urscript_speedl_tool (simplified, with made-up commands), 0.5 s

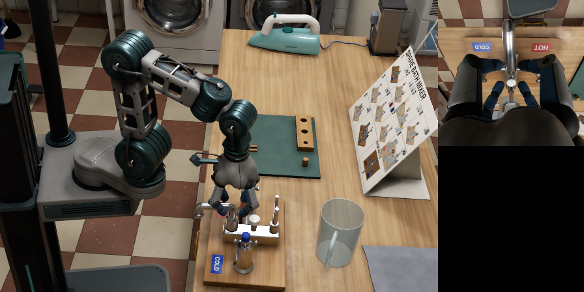R 71 1076 1093, 1 100 0, 75 0 66, 50, tips 0 -34 156, 33 0 156, 0 35 156, -34 0 156. Base. Camera 1221, 2 63 77, 100 -3 0

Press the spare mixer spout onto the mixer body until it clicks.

speedl(in_tool([-0.096, 0.035, -0.171, -0.22, -0.54, 0.10]), a=5)
rq_move(137)
set_thumb([0.000, -0.003, 0.000])
set_index([0.004, 0.000, 0.002])
set_middle([0.000, 0.000, 0.000])
set_ring([-0.002, 0.000, 0.002])
set_base([0.000, 0.000, 0.000])
